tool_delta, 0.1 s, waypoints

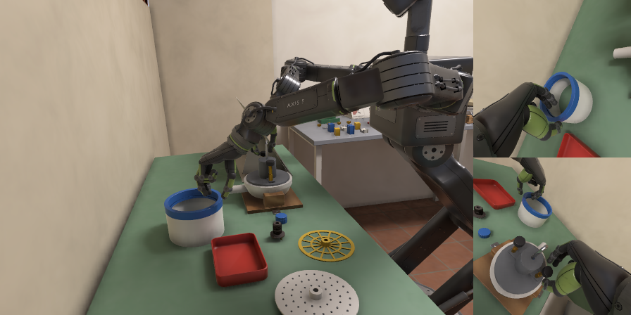R 67 306 1009, -1 100 0, -93 -1 -36, 33, tips 15 23 125, 24 70 125, 6 71 125, -10 40 65, -21 39 59. L -77 329 744, -16 97 -19, 89 7 -44, 34, tips 15 -22 124, 24 -71 125, 7 -72 125, -10 -40 66, -21 -39 60. Base. Camera 457, -2 31 95, 100 7 0

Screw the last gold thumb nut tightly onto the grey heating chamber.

R500500500501501482490t500506500i500496500m500495500r500500501l500500501 L501500500500500500501t501500500i500499500m500499500r500499499l500500500 B501500500
